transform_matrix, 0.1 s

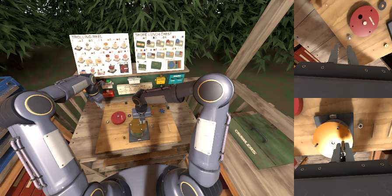R 414 -28 149, 0 0 -100, 1 -100 0, 10. L 565 263 184, 0 0 -100, -64 -77 0, 21. Base. Camera 55 -10 723, 71 -10 -70, -14 -99 0
right matrix: 1.000 0.008 -0.005 0.414 0.008 -1.000 -0.003 -0.028 -0.005 0.003 -1.000 0.149; gripper: 0.010
left matrix: 0.765 -0.644 0.000 0.565 -0.644 -0.765 0.002 0.263 -0.002 -0.002 -1.000 0.184; gripper: 0.021
base: 0.000 0.000 0.000

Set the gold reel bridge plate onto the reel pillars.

right matrix: 1.000 0.008 -0.005 0.414 0.008 -1.000 0.000 -0.028 -0.005 0.000 -1.000 0.146; gripper: 0.000
left matrix: 0.765 -0.644 0.000 0.565 -0.644 -0.765 0.003 0.263 -0.002 -0.002 -1.000 0.184
